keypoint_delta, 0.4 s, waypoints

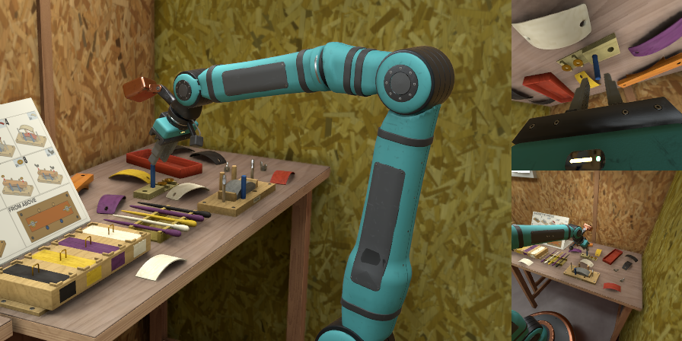R -223 494 1854, -43 84 33, -61 0 -79, 28. Camera 590, 1 27 96, 100 -3 0

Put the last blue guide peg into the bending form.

R484531513499501497500501496
